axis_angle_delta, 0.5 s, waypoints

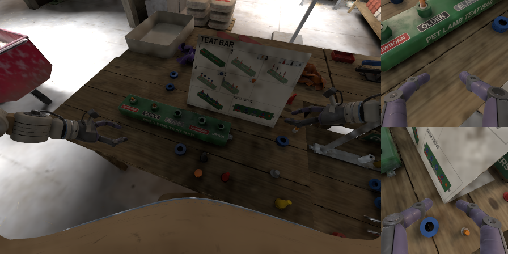R 416 -389 111, 48 44 -76, 67 -75 0, 38, tips 0 -28 146, 0 27 147. L 371 275 63, 37 -53 -76, -82 -57 0, 48, tips 0 33 146, 0 -32 147. Base. Head 0 57. Camera 89 0 542, 54 0 -84, 0 -100 0

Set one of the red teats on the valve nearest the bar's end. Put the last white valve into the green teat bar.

right position: -2.0 -7.9 -2.0; rotation: 0.10 -0.20 -0.98 15.0; gripper: 3.8; thumb: 0.0 0.0 0.0; index: 0.0 0.0 0.0
left position: -3.4 -19.2 2.6; rotation: -0.16 -0.06 -0.98 21.6; gripper: 4.9; thumb: 0.0 0.0 0.0; index: 0.0 0.0 0.0
base: 0.0 0.0 0.0
head: -0.1 -0.1
